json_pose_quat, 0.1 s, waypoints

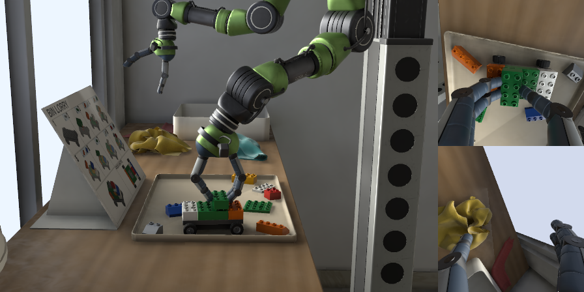R 623 -369 253, 58 -5 -81, 78 -25 57, 126, tips 0 -75 146, 12 74 147, -12 74 147. L 350 422 81, -4 0 -100, 99 11 -4, 25, tips 0 21 144, 12 -21 146, -12 -21 146. Base. Camera 327 1616 453, 2 -98 -22, -100 -2 1
{"right": {"position": [0.623, -0.369, 0.253], "rotation": [0.204, 0.757, 0.576, 0.229], "gripper": 0.126, "thumb": [0.000, -0.075, 0.146], "index": [0.012, 0.074, 0.147], "middle": [-0.012, 0.074, 0.147]}, "left": {"position": [0.350, 0.422, 0.081], "rotation": [0.016, -0.667, -0.745, 0.015], "gripper": 0.025, "thumb": [0.000, 0.021, 0.144], "index": [0.012, -0.021, 0.146], "middle": [-0.012, -0.021, 0.146]}, "base": [0.000, 0.000, 0.000]}

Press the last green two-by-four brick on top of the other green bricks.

{"right": {"position": [0.624, -0.368, 0.253]}, "left": {"position": [0.350, 0.422, 0.084], "rotation": [0.015, -0.671, -0.741, 0.018], "gripper": 0.010, "thumb": [0.000, -0.008, 0.132], "index": [0.012, 0.007, 0.134], "middle": [-0.012, 0.006, 0.134]}, "base": [0.001, -0.001, 0.000]}
